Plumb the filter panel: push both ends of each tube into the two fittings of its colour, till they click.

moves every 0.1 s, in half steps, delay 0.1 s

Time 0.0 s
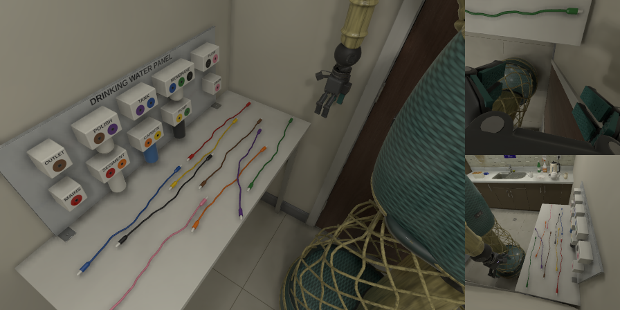C545 R607664480499600500567501574112e608486474

hold
B497500505
B488500517
B476499533
R501496494 B465499548
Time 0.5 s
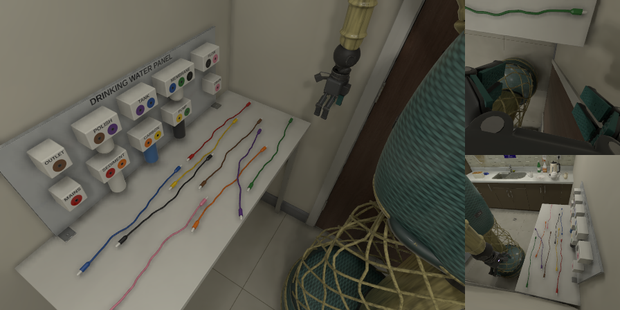C545 R605664477499600499565501576112e608486471

R500496492 B457498558
B452497567
B449497570
B450497567
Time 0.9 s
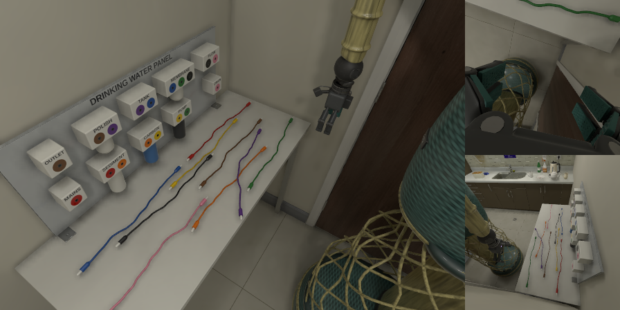C545 R601664453499600499550501587112e604486451

B454497562
B461498552
B470499538
B481499523
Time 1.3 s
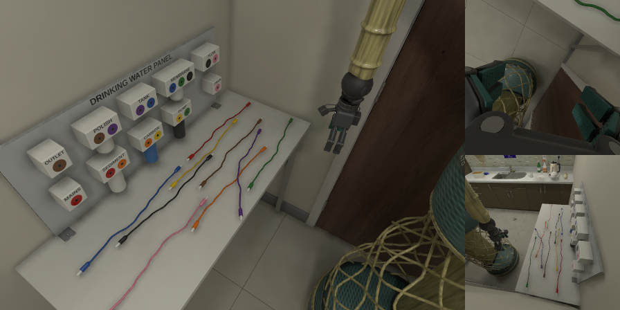C545 R601663431499600500534501594112e604486428

R499502504 B493500511
R499500504 B503500511
B511500523
R496502499 B517500538
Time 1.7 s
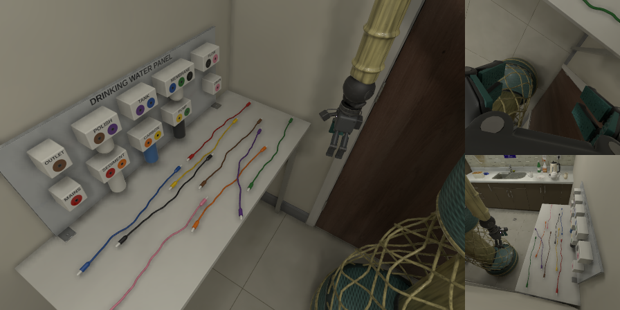C545 R599663427499600499530501596112e604486422

R495502497 B521501551
B525501561
B529501568
R499500498 B531502572
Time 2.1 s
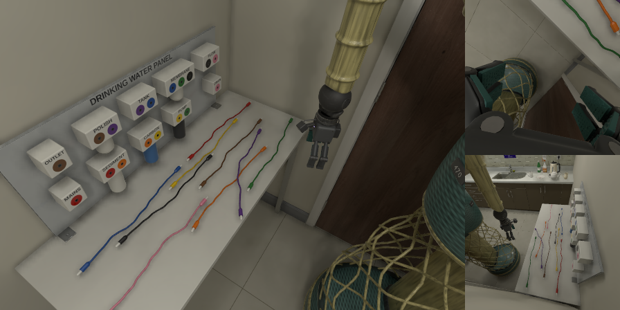C545 R577664413499600499514501599112e585486411

B531502574
B530502571
B528502565
B524501557
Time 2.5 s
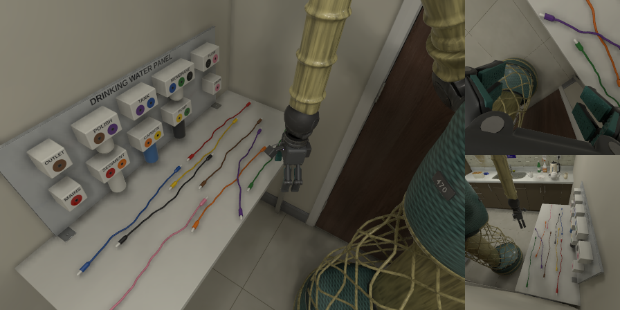C545 R550664389500600499492501600112e559486389

B520501546
R503498503 B515500534
B508500519
R503498503
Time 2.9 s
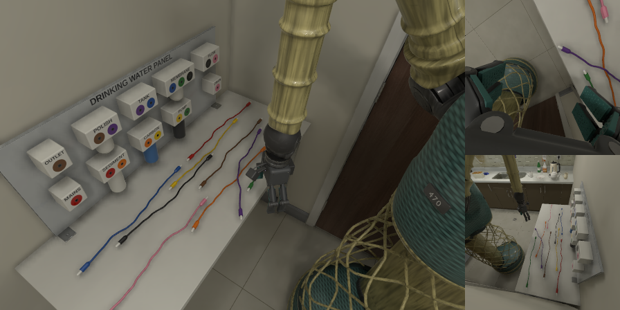C545 R538664373500600499480501598112e545486372

hold
hold
hold
hold
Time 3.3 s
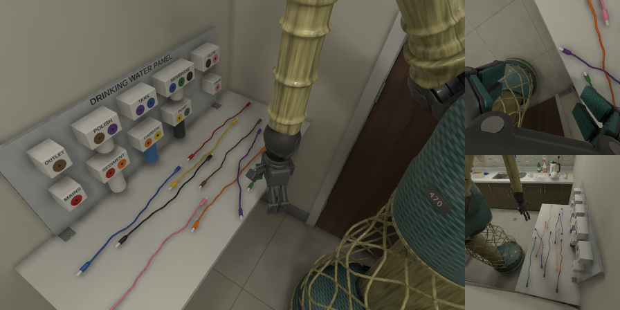C545 R538664373500600499479501598112e544486370

hold
hold
R495498503500506500460
R487496503500512500460
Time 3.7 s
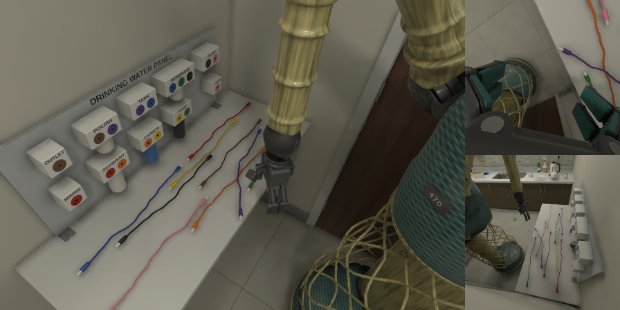C545 R538663373500600499480501598112e544486370

R476490506500524500460
R466486510500536500460
R455482515500552500460
R446480517500564500474
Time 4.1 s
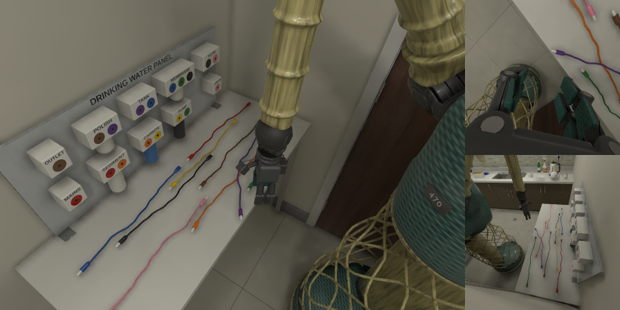C545 R532661375500600499502501600052e544485378

R440478518502574500500
R438476517501580502500
R440476516501582502500
R442476516500582500500
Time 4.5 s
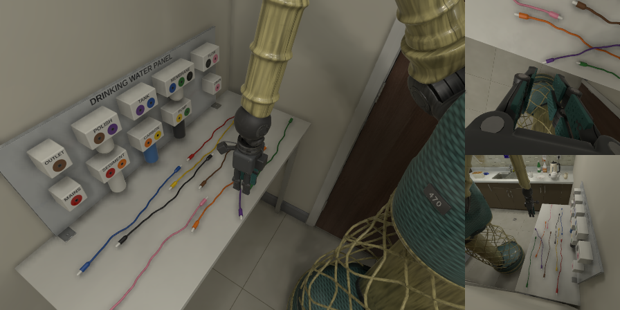C545 R519656379499600500556501583029e546482388

R442478518500582500500e506496508
R442478518500582502500e505496497
R442478518501582502500e504496484
R440476516502582500500
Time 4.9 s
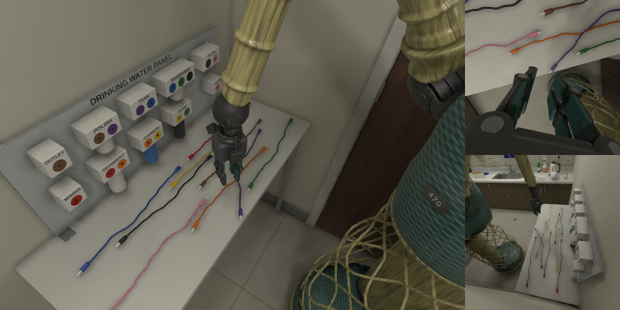C545 R506651383500600499594501534029e547481390

R438480515500580500500
R437484519500576502500
R442492518501568502500
R449500516502556500500
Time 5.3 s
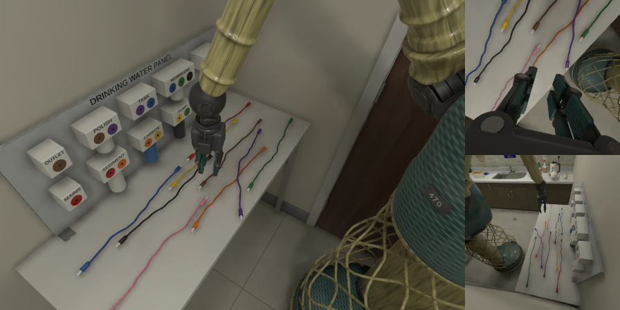C545 R493647387500600500597500476029e547482385

R458508510500542500500
R469512507500528502500
R482512508501516502500
R491510504
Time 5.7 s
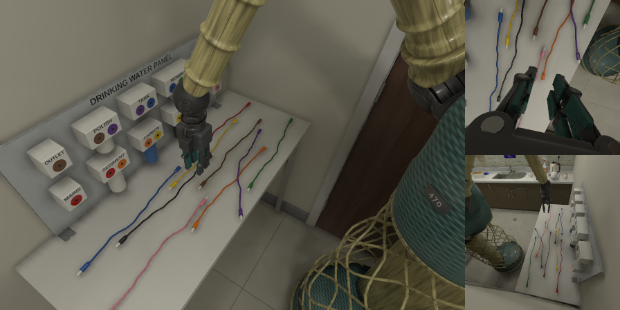C545 R485649389500600500586500449029e542486379

R498506500500502500500
hold
hold
hold
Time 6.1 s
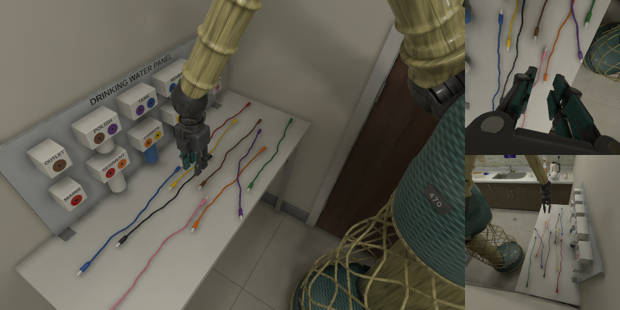C545 R484650389500600500585500447029e541488378

R500510500
R500526498
R499548498502500499500
R496568499e457548497
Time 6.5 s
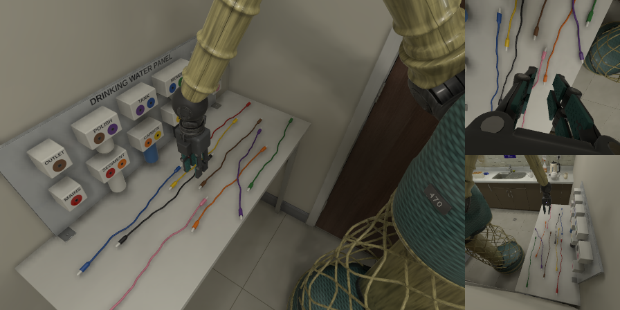C545 R484654389500600500585500448029e539490379

R498590500502500499500e445566498
R498604500504500499500e438580493
R498610500505500497500
R499606498
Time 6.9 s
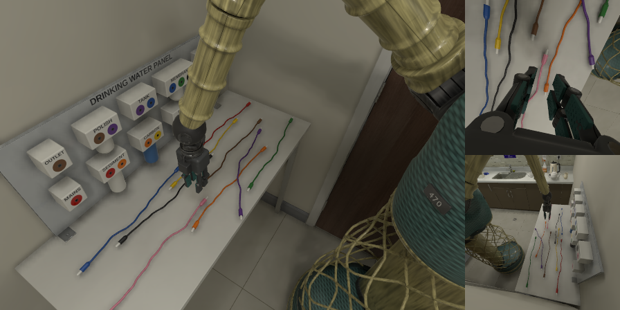C545 R483675389502600503585500447029e528504377

R500588498502500500500
R502568500502500500500
R501544502
R502526500
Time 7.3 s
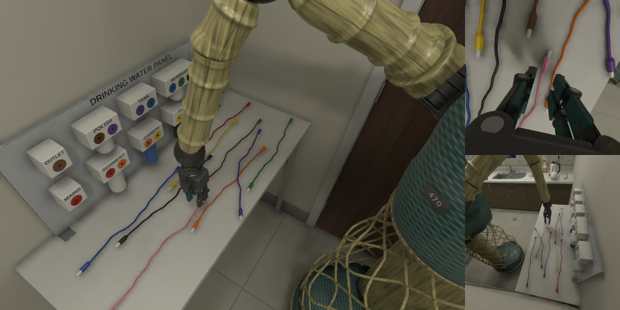C545 R483693390503600505585500447029e518520375

R502512500
hold
hold
hold
hold
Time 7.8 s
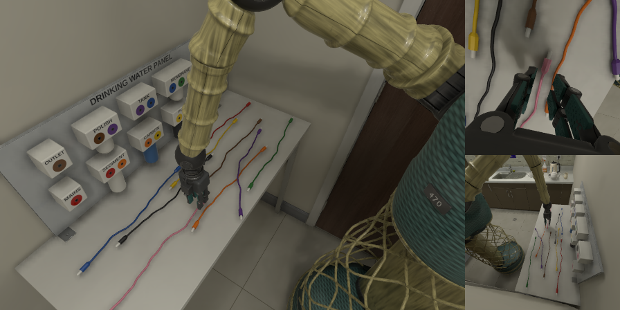C545 R483695390503600505585500447029e516523375

hold
R499498498
hold
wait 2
R501524502502504499494
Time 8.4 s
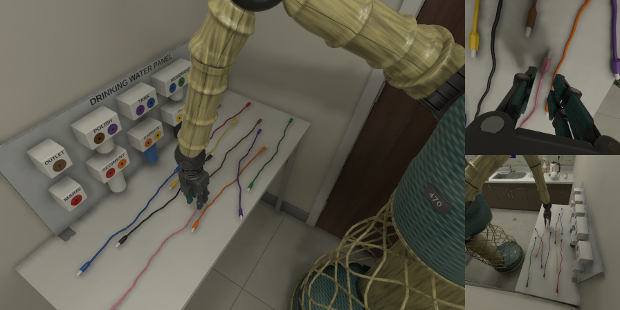C545 R483695389503600505585500447029e516523375

R503548505502508499500
R503552503
R501536502
R497516505
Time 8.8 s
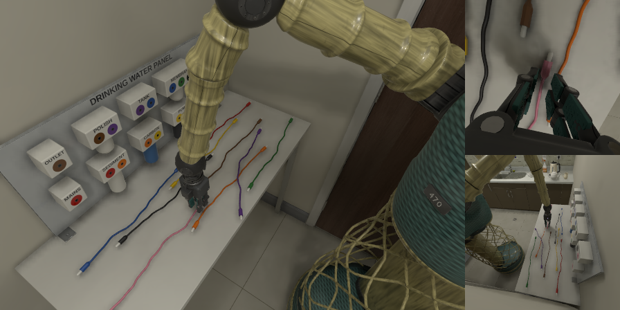C545 R483703390504600506583500444023e513530374

R490504508
R491506504
R498512501
hold
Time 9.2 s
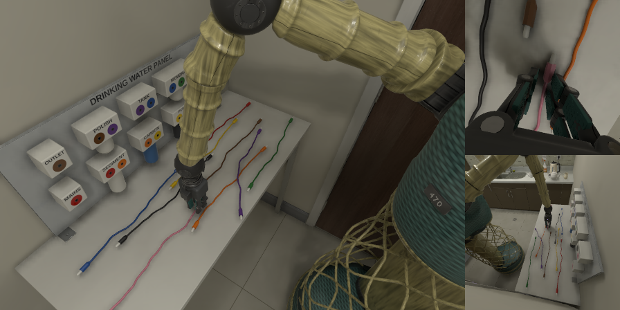C545 R482706391504600506583500444023e512533375

R500504500500500500490
R500504500500500500476
hold
hold
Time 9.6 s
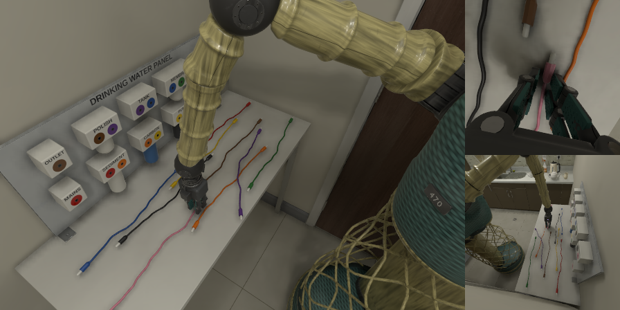C545 R482706391504600505583500444014e512534376

hold
hold
R501492504500498500500
R503478511500496500500
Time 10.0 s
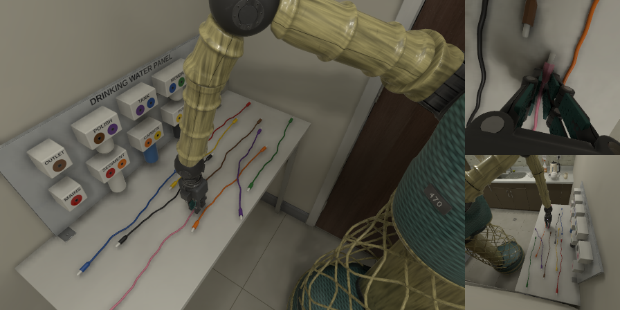C545 R482706391504600505583500444013e512534376

R509462523500490500500
R515448537500484500500
R523440557500476500500
R528438577500470500500
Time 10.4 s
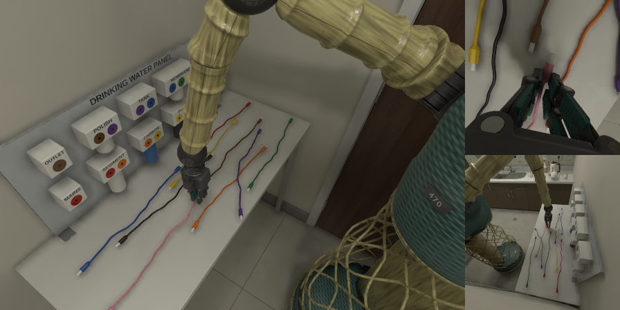C545 R484697398503600505588500453013e514527380

R534446593500464498500
R539454605500460498500
R542462610500456498500
R543468614500454498500
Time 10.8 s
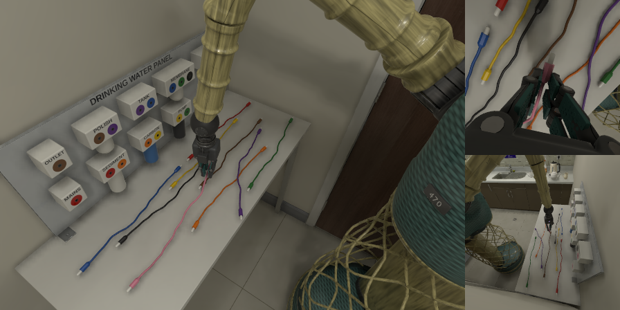C545 R492686419501600505598500479013e520514399

R543472616500454498500e539472615
R543474616500452500500e547474617
R543474616500452500500e552476612
R545472615502452499500e559476610
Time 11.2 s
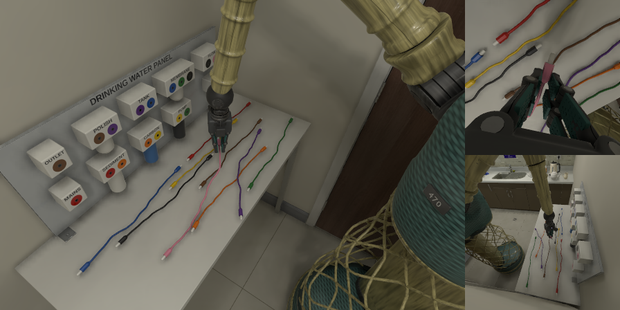C545 R501681444499600505599500515013e529507425

R543472614502452499500e565478609
R543472616500452498500e573482609
R541474616500454498500e584488610
R538474617502454500500
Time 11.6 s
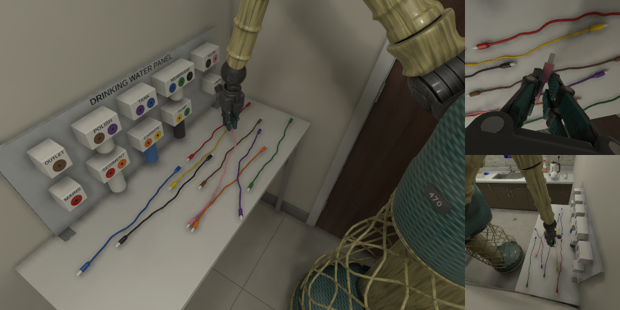C545 R511675469498600504587500550013e544503450

R534474618502456500500
R526474616500460498500
R511478610500466498500
R497484600502472499500
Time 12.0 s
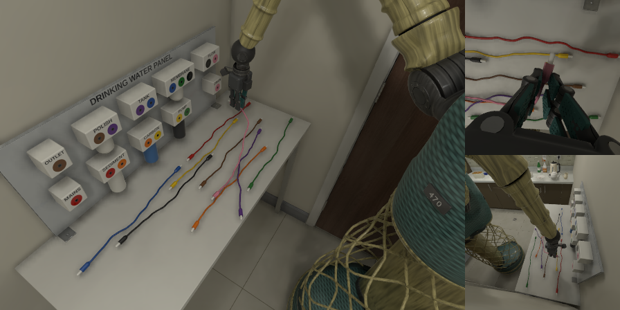C545 R517670494496600503566501575013e566503475

R488488581502478499500
R480490561502484499500e520520528
R482492539502492500500e499512510
R485494519
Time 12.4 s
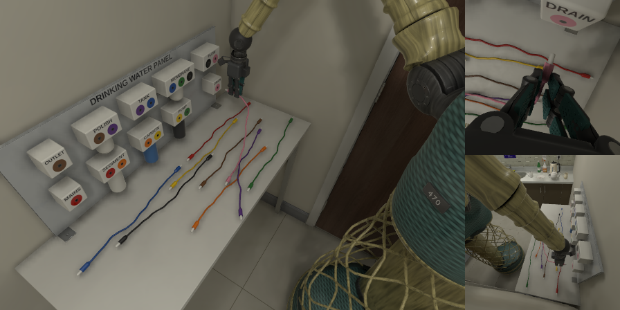C545 R514669511496600502554500584013e578508488

R493494504
hold
hold
hold
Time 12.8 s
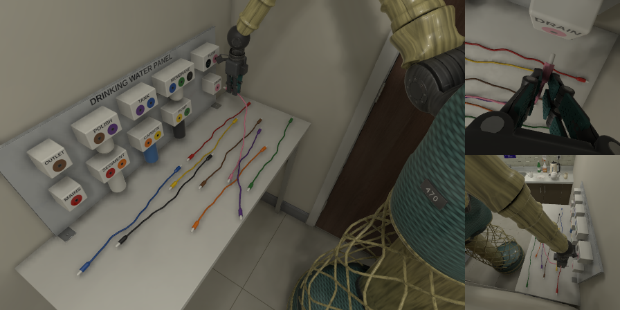C545 R513669514496600503554500584013e577508487

hold
hold
R500498494
R500500492
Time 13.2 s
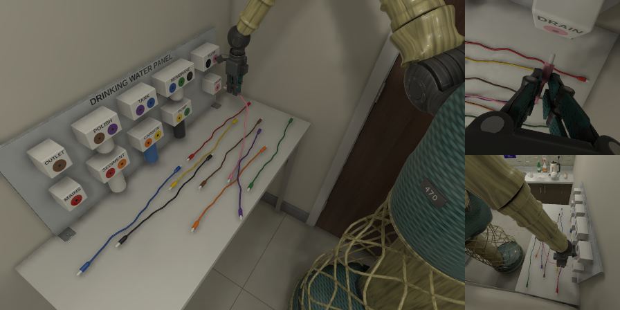C545 R513668513496600503554500584013e577506486

hold
hold
hold
R500502502
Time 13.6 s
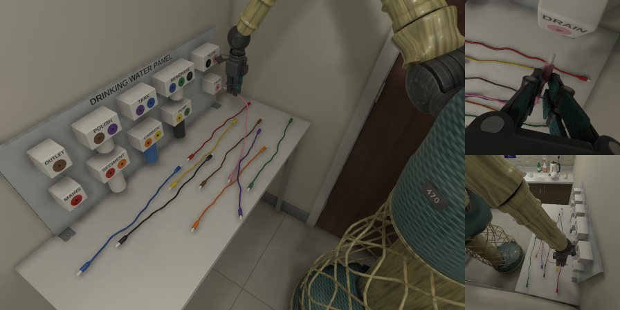C545 R513668511496600503554500584013e576507486

hold
hold
hold
hold
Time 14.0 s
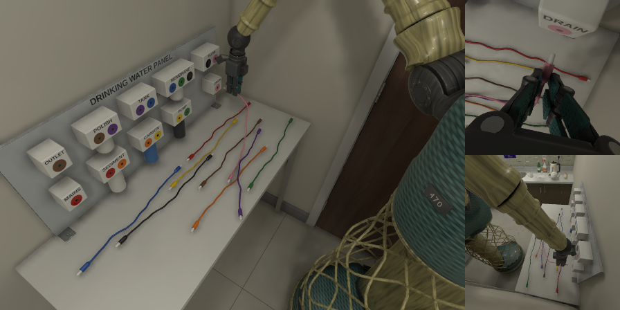C545 R513668511496600503554500584013e577509488

hold
hold
hold
hold
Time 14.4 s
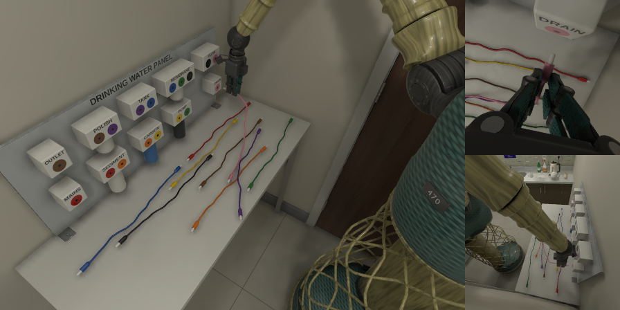C545 R512669513496600503554500584013e577509488

hold
hold
R503496495
hold
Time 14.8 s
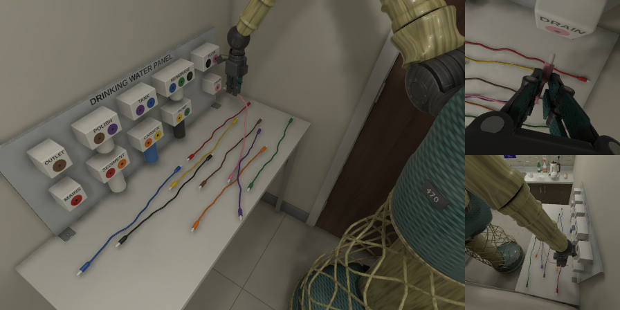C545 R513668512496600503554500584013e576507486

hold
hold
hold
hold
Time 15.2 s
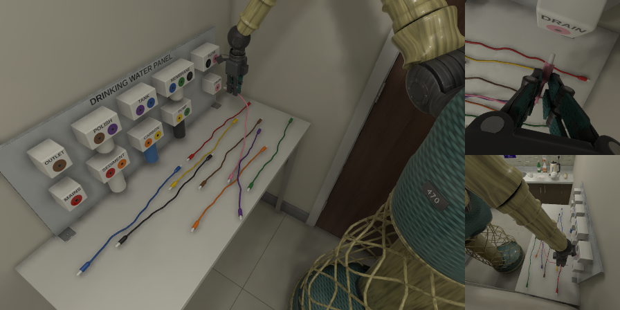C545 R513668512496600503554500584013e577507486

hold
hold
hold
hold
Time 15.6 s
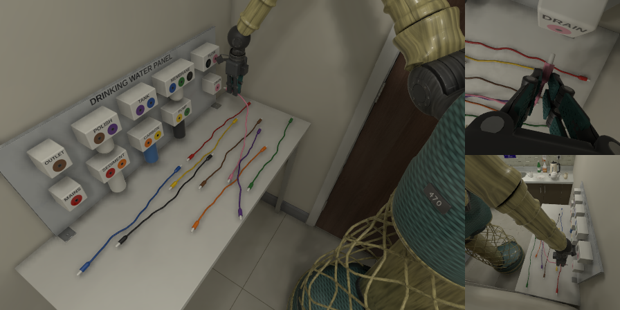C545 R513668511496600503554500584013e577508487

hold
R499502504
R499500504
R500500502
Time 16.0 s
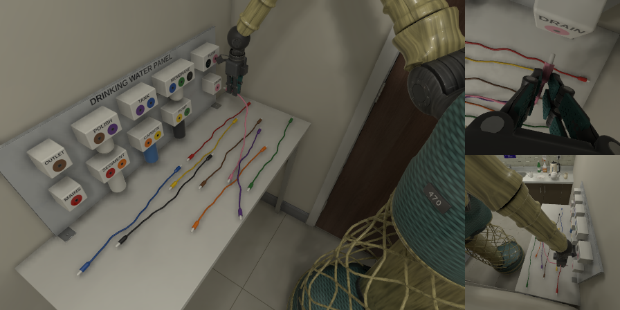C545 R513669513496600503554500584013e577509488

hold
hold
R501496496
hold
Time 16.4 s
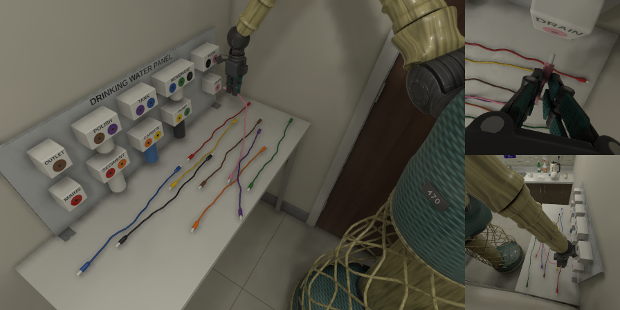C545 R512669513496600503554500584013e577509488

hold
hold
hold
hold
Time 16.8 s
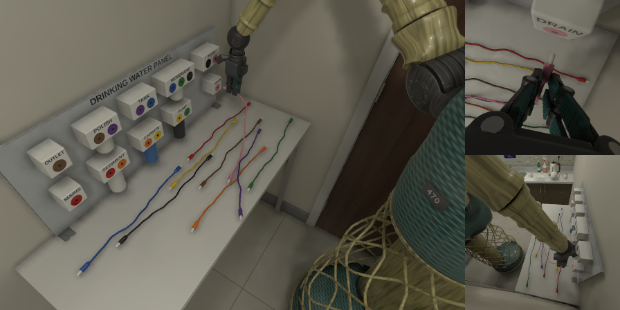C545 R512669513496600503554500584013e577508487

hold
hold
R501498496
hold
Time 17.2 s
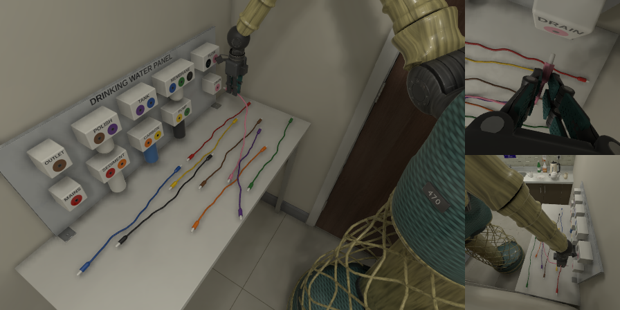C545 R513669513496600503554500584013e577509488

hold
hold
R498506500501498502500
R494510500
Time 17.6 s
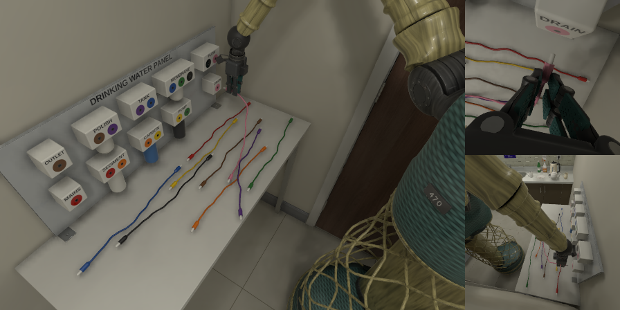C545 R512669512496600503554500584013e577509488

R492512500503500505500
R490510499
R487504501501500502500
R484498506
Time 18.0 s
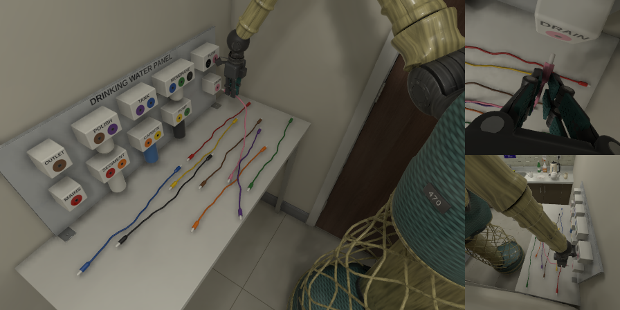C545 R511672513493600505554500584013e575510488

R481496510
R481498510
R481498510
R481498510501500502500
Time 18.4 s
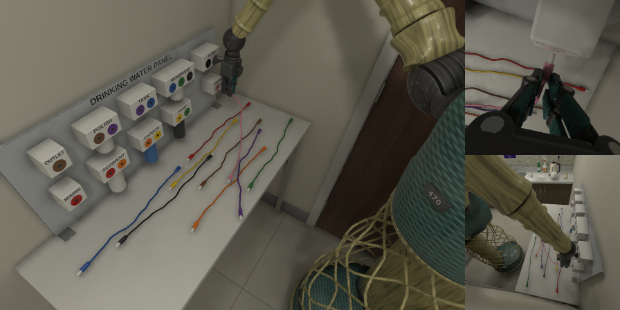C545 R506671516493600505554500584013e574512488

R483500508505500505500
R479500509508500510500
R474500512507500512500
R476498514507498512500
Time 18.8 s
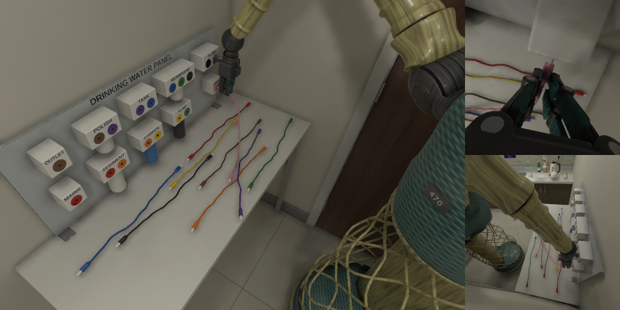C545 R504672517490599507554499584013e572514488

R472496513504498507500
R469492515501498502500
Re508506508
R474496512504498509500
